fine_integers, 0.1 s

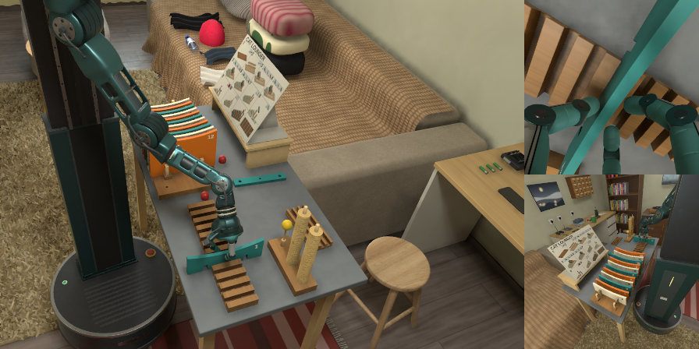R 449 281 831, 1 1 -100, -99 13 0, 31, tips 0 -24 153, 21 12 152, -21 12 152. Base. Camera 1263 -206 2014, -61 44 -66, 50 86 11
44927,28115,83126,-20727,23504,5,3115,0,-2356,15263,2080,1201,15231,-2082,1202,15227,0,0,0

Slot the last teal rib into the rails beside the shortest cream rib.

44888,28084,83135,-20732,23509,2,2292,0,-1853,15263,1762,1048,15230,-1763,1049,15226,1,0,0
